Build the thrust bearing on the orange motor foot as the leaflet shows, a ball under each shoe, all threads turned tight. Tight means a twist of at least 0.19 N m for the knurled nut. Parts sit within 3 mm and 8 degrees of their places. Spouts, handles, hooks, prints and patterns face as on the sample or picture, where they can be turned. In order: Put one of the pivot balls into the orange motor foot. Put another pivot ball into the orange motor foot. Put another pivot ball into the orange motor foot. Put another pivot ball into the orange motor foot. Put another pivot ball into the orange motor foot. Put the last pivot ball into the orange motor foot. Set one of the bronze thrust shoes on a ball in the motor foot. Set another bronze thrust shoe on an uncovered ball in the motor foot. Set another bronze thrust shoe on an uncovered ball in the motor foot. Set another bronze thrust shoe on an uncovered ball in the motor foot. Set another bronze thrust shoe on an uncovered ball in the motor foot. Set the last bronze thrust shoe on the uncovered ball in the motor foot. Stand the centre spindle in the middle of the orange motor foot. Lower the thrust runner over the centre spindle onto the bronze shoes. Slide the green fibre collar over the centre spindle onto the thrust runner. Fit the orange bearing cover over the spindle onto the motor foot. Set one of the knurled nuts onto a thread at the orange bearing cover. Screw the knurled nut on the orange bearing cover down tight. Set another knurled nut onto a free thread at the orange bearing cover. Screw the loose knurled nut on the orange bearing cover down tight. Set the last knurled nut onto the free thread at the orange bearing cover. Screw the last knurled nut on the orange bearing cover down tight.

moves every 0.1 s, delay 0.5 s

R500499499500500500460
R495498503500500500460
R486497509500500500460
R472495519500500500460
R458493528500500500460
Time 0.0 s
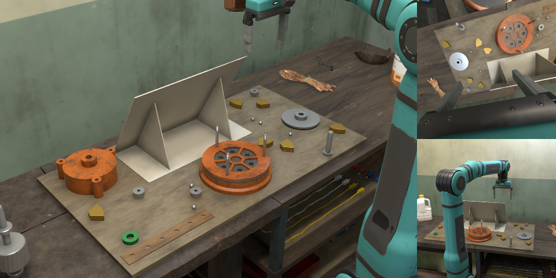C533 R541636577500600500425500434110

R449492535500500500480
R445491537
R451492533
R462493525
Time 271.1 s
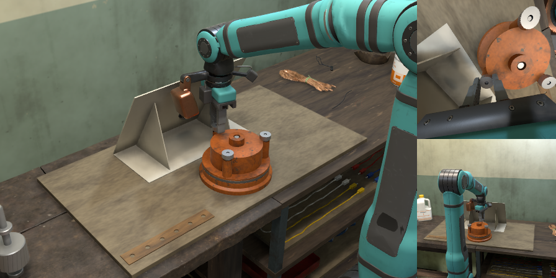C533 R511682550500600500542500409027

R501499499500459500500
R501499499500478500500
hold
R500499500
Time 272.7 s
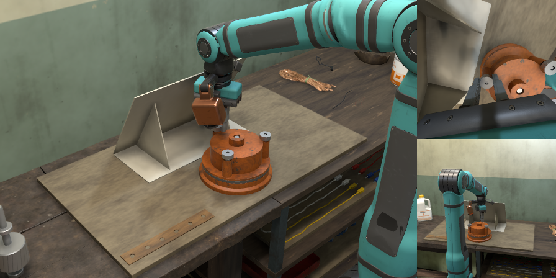C533 R511682550500600500587500452027

hold
hold
hold
R500499499500480500510
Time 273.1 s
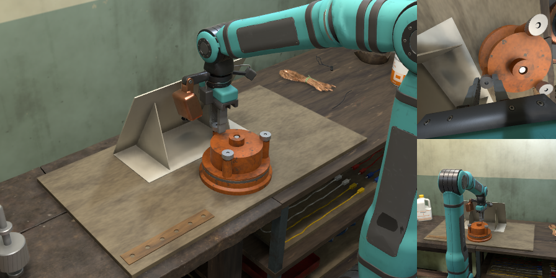C533 R511682550500600500546500411027

R500499500500461500508
R500499500500445500500
R500499500500441500500
R500499499500440500500
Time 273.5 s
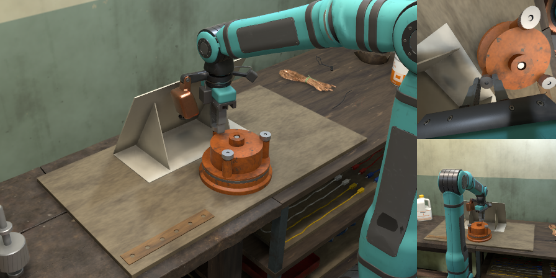C533 R511682550500600500542500409027

R500499499500443500500
R501499499500459500500
R501499500500478500500
hold
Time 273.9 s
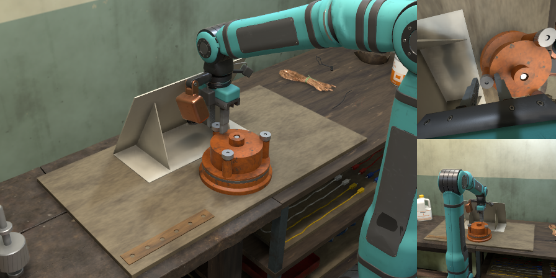C533 R511682550500600500581500441035

hold
R500498499500500500500
hold
R500499499500510500484
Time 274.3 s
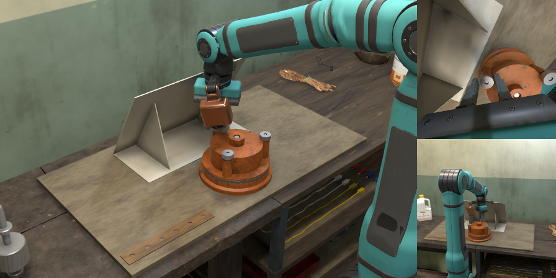C533 R511682550500600500599500489035

R501499499500528500500
R501499499500546500500
R501499499500556500500
R500499499500560500500
R500499499500560500500
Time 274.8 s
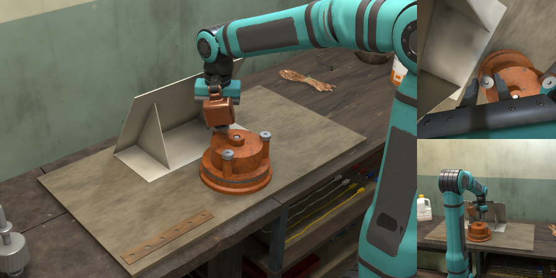C533 R511682550500600500600500490035

R500499499500550500490
R500499500500531500500
R500499500500514500500
hold
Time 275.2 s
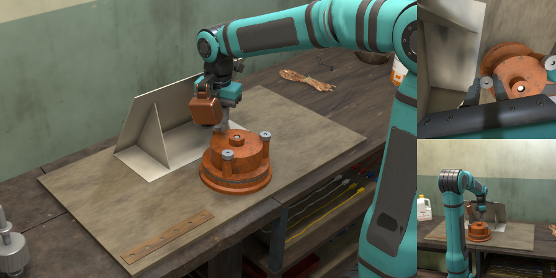C533 R511682550500600500583500444027

hold
hold
hold
hold
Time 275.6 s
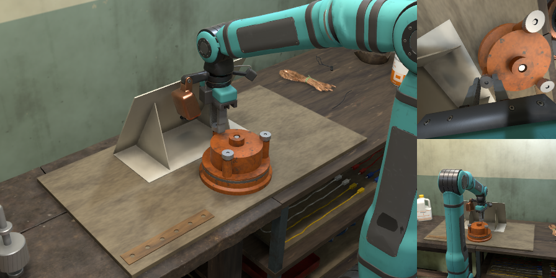C533 R511682550500600500544500410027

R500499500500480500510
R500499500500461500509
R500499499500445500500
R501499499500441500500
R501499499500440500500
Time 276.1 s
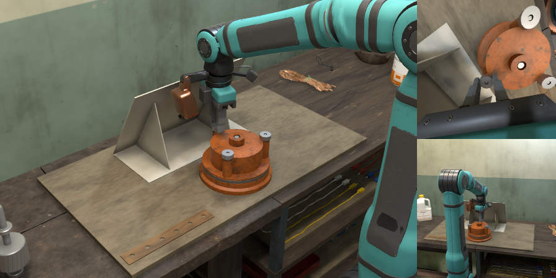C533 R511682550500600500542500409027

R501499500500443500500
R500499500500459500500
hold
R500499499500493500500
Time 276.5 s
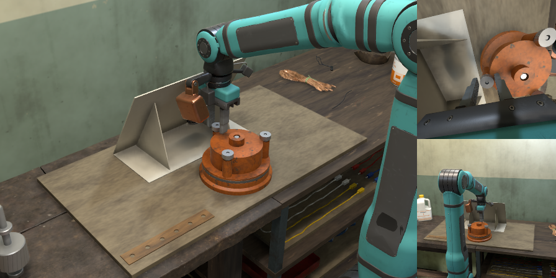C533 R511682550500600500581500441036

hold
R501499499
hold
hold
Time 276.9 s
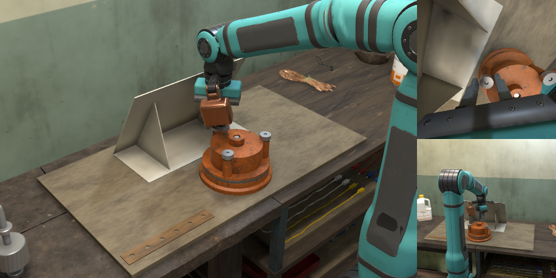C533 R511682550500600500599500489036

R501499499500519500483
R501499499500538500500
R500499499500554500500
R500499499500559500500
R500499499500560500500
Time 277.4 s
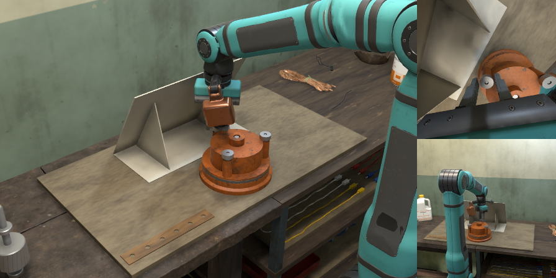C533 R511682550500600500600500491036

R500499499500557500500
R500499499500541500500
hold
R500499500500508500500
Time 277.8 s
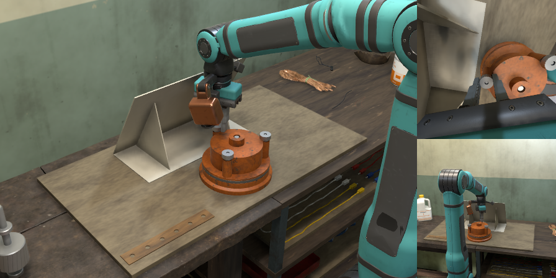C533 R511682550500600500583500444027

hold
hold
hold
R500499500500480500510
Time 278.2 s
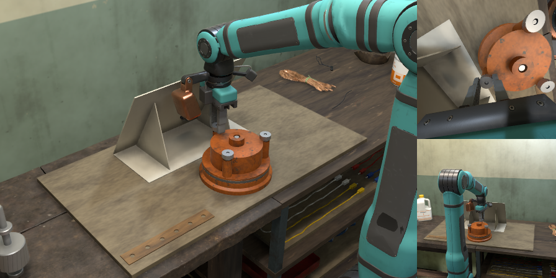C533 R511682550500600500544500410027

R500499500500461500508
R500499499500445500500
R501499499500440500500
R501499499500439500500
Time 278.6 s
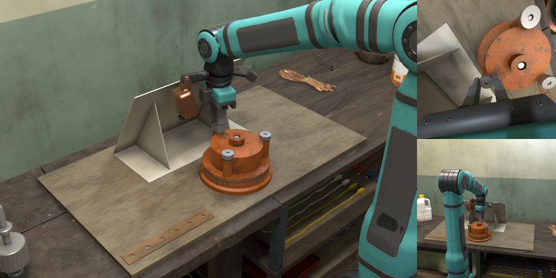C533 R511682550500600500542500409027

R501499500500443500500
R500499500500459500500
hold
hold
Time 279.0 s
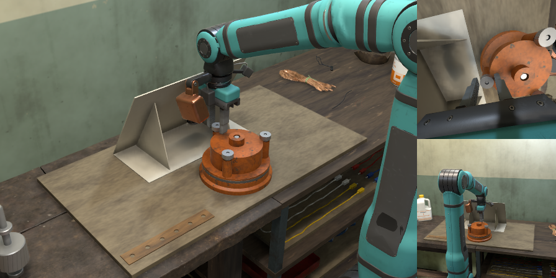C533 R511682550500600500581500441035

hold
hold
R501499499500519500484
R501499499500538500500
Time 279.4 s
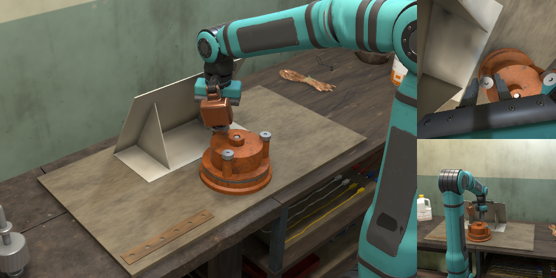C533 R511682550500600500599500490035

R501499499500554500500
R500499499500559500500
R500499499500560500500
R500499499500557500500
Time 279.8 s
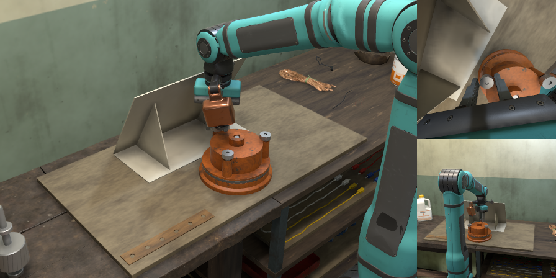C533 R511682550500600500599500488029

R500499499500541500490
R500499499500523500500
hold
hold
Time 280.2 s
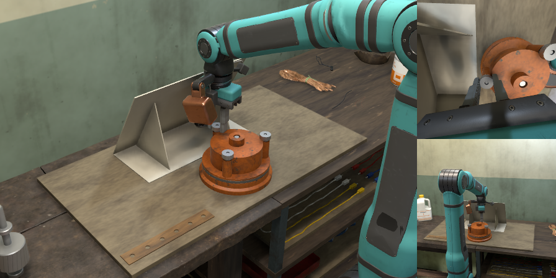C533 R511683550500600500572500431027

hold
hold
hold
hold
